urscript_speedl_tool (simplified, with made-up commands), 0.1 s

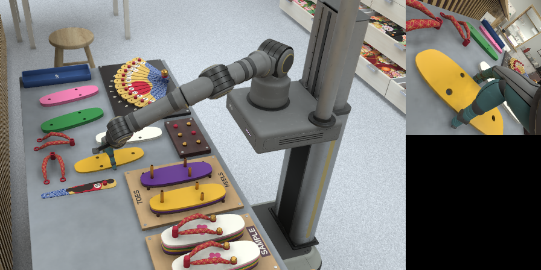R -262 985 1180, 0 100 1, -44 -1 90, 81, tips 12 -11 103, 18 89 104, 3 90 105. Base. Camera 984, 3 60 80, 100 -5 0

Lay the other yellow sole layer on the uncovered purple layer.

speedl(in_tool([0.000, 0.000, 0.000, 0.00, 0.00, 0.00]), a=5)
rq_move(13)
set_thumb([0.000, 0.010, 0.000])
set_index([0.000, -0.018, -0.003])
set_middle([0.000, -0.013, 0.000])
set_base([0.000, 0.000, 0.00])
